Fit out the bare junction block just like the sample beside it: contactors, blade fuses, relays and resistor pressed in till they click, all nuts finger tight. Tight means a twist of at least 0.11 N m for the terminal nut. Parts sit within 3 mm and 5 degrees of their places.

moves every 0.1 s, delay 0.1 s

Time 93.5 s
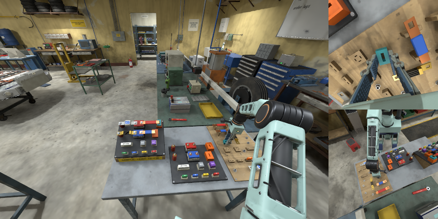C536 R617666379500600501520499598029e583554310

R498480499500503500500
R487474495500518500500
R474474492500533500500
R464481490499539500500e467472496
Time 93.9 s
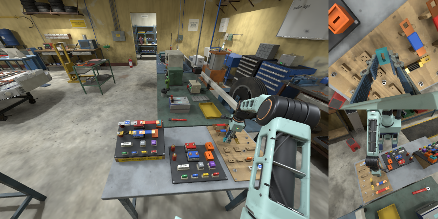C536 R611656377501600501545498589029e577544307

R459490487499540501500e465476497
R456496487499541500500
R456497486499541500500
R459499487499538500500
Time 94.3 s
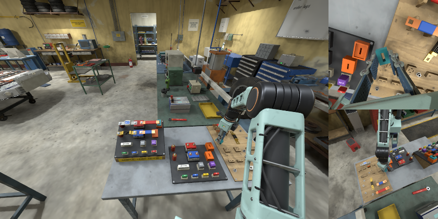C536 R595654373501600501585499553029e566537306

R465502489500534501500
R475505492500526501500
R486506495499517500500
R494506498499508500500
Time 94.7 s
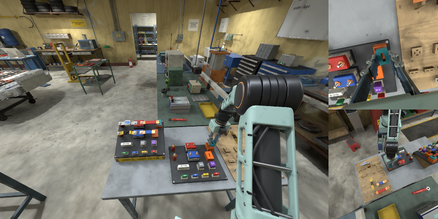C536 R581655368501600500600499509029e553531304

R498504500
R500502500
hold
hold
hold
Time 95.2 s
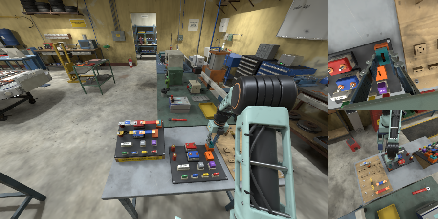C536 R581656368500600500600500507029e553532305

R500501500501500500500
R500503500
R500503500
R500504500
R500505500
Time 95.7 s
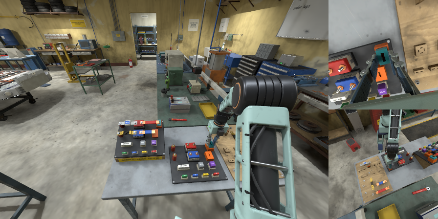C536 R581657368500600501600500507029e553532305

R500505500
hold
hold
R500501499500500500511
